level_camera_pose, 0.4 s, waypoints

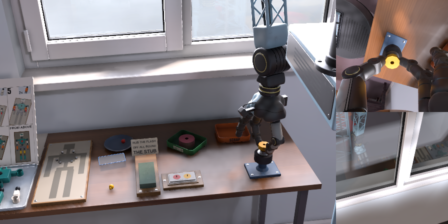R 268 719 1076, -1 100 0, -41 0 91, 27, tips 0 -26 175, 30 95 176, 0 25 178, -30 95 177. Camera 824, -2 48 87, 100 4 0
R567680519499600500459500591027t500500500i500500500m500500500r500500500

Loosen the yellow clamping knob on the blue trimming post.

R567680519499600500403500525012t500519492m500471489
